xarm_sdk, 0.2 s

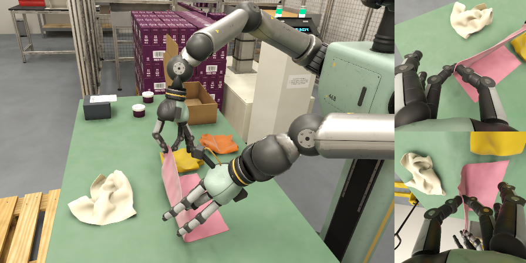R 708 -23 132, 22 26 -94, -97 1 -22, 0, tips 0 -4 143, 23 77 145, 0 7 148, -23 78 145. L 699 201 130, 57 -41 -71, -58 -82 1, 0, tips 0 1 142, 23 -77 145, 0 -9 149, -23 -78 145. Base. Camera 836 689 587, -26 -84 -48, -96 27 4
right.set_servo_cartesian([708.3, -22.9, 132.4, -166.7, 14.9, -87.1])
right.set_gripper_position(0)
right.move_thumb(0.0, -4.3, 143.4)
right.move_index(23.0, 77.3, 145.3)
right.move_middle(0.0, 7.3, 148.4)
right.move_ring(-23.0, 77.9, 145.2)
left.set_servo_cartesian([698.9, 200.9, 129.7, 179.5, -44.7, -34.8])
left.set_gripper_position(0)
left.move_thumb(0.0, 1.2, 142.0)
left.move_index(23.0, -77.5, 144.7)
left.move_middle(0.0, -8.7, 149.1)
left.move_ring(-23.0, -77.8, 144.7)
base.move(0.0, 0.0, 0.0)

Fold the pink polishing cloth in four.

right.set_servo_cartesian([691.8, -24.7, 117.7, -165.7, 14.9, -85.8])
right.move_thumb(0.0, 20.1, 128.1)
right.move_index(23.0, 77.9, 145.6)
right.move_middle(0.0, -36.2, 115.3)
right.move_ring(-23.0, 78.1, 145.2)
left.set_servo_cartesian([676.0, 199.4, 114.6, 179.4, -44.6, -34.3])
left.move_thumb(0.0, -20.4, 128.1)
left.move_middle(0.0, 35.9, 116.2)
left.move_ring(-23.0, -78.2, 144.7)
base.move(0.1, -0.1, 0.0)
